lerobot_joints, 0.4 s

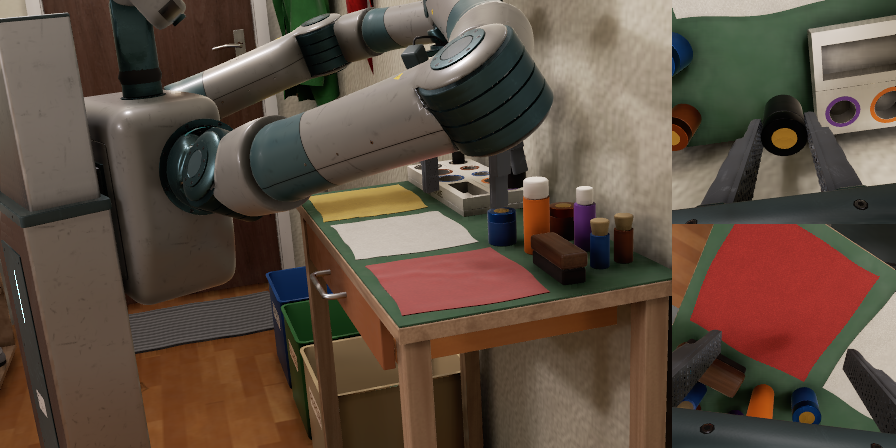R joints 154 74 -122 133 -59 101 -123, 353 -386 898, 0 0 -100, 0 100 0, 128. L joints 108 -14 -87 66 97 -89 59, 592 -246 875, 19 -8 -98, 36 93 0, 43. Torso joints 443. Base. Camera -380 -1206 1176, 51 81 -27, 83 -55 -9
{"right_j1.pos": 153.6, "right_j2.pos": 74.1, "right_j3.pos": -122.5, "right_j4.pos": 133.2, "right_j5.pos": -58.6, "right_j6.pos": 100.8, "right_j7.pos": -122.7, "right_grip.pos": 100, "left_j1.pos": 108.5, "left_j2.pos": -14.2, "left_j3.pos": -87.4, "left_j4.pos": 65.6, "left_j5.pos": 96.9, "left_j6.pos": -89.1, "left_j7.pos": 59.5, "left_grip.pos": 33, "t1.pos": 443.0, "forward.pos": 0.0, "left.pos": 0.0, "turn_left.pos": 0.0}

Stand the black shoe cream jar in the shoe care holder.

{"right_j1.pos": 153.6, "right_j2.pos": 74.1, "right_j3.pos": -122.5, "right_j4.pos": 133.2, "right_j5.pos": -58.6, "right_j6.pos": 100.8, "right_j7.pos": -122.7, "right_grip.pos": 100, "left_j1.pos": 108.5, "left_j2.pos": -2.3, "left_j3.pos": -87.7, "left_j4.pos": 76.9, "left_j5.pos": 97.5, "left_j6.pos": -88.9, "left_j7.pos": 58.9, "left_grip.pos": 27, "t1.pos": 442.9, "forward.pos": 0.0, "left.pos": 0.0, "turn_left.pos": 0.0}
